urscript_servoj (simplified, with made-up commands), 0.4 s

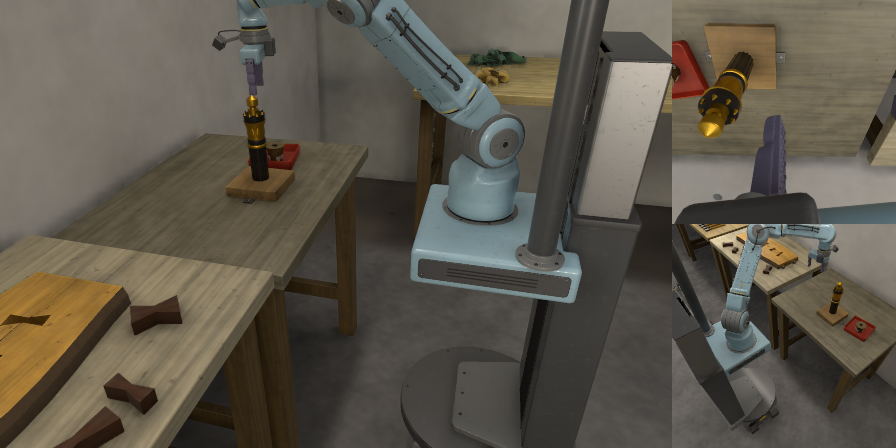R joints -34 42 -69 83 9 98 102, 594 -41 1113, 0 0 -100, -23 97 0, 72. Torso joints 520. Base. Camera 68 1087 1419, 26 -83 -49, -96 -28 -3
servoj([-0.5895, 0.7317, -1.1957, 1.4439, 0.1618, 1.7043, 1.7807])
rq_move(0)
set_torso([0.520])
set_base([0.000, 0.000, 0.0000])

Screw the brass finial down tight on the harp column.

halt
